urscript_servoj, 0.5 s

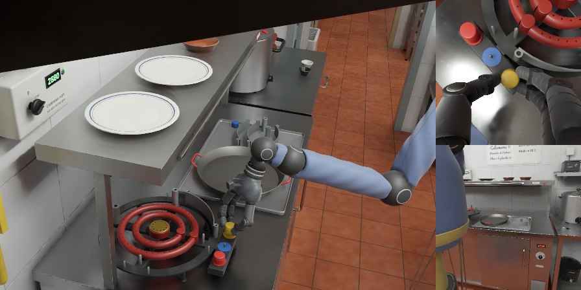R joints 24 0 14 93 7 -96 70, 891 -365 91, 36 3 -93, 2 -100 -3, 22, tips 0 -23 176, 15 22 178, -15 21 176. Torso joints 938. Base. Camera 1538 603 1070, -44 -74 -51, -87 48 5
servoj([0.4180, -0.0054, 0.2359, 1.6279, 0.1146, -1.6832, 1.2160])
rq_move(219)
set_thumb([0.000, -0.023, 0.176])
set_index([0.015, 0.022, 0.178])
set_middle([-0.015, 0.021, 0.176])
set_torso([0.938])
set_base([0.000, 0.000, 0.0000])

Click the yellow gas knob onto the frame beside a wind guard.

servoj([0.4033, -0.0101, 0.2414, 1.5881, 0.1167, -1.6322, 1.2081])
rq_move(244)
set_thumb([0.000, 0.007, 0.161])
set_index([0.015, -0.004, 0.168])
set_middle([-0.015, 0.001, 0.169])
set_torso([0.937])
set_base([0.000, 0.000, -0.0001])
